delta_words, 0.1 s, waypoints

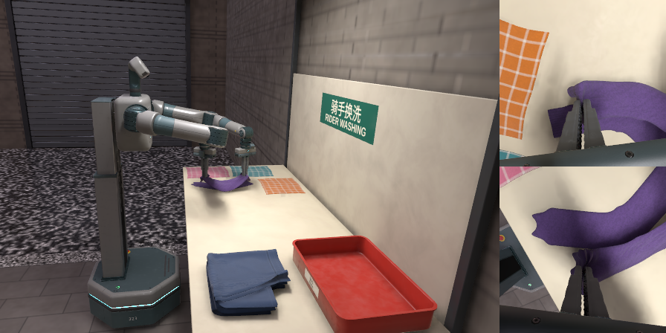R -249 675 2024, 0 100 -1, 93 0 -38, 5. L -7 674 2075, 0 100 0, -81 0 -59, 5. Base. Camera 775, 1 29 96, 100 -4 0

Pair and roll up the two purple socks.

R left 10 down 50 away 50 tipaway 1 cw 1 close 2 L left 10 down 50 away 50 cw 3 open 2 B500500500
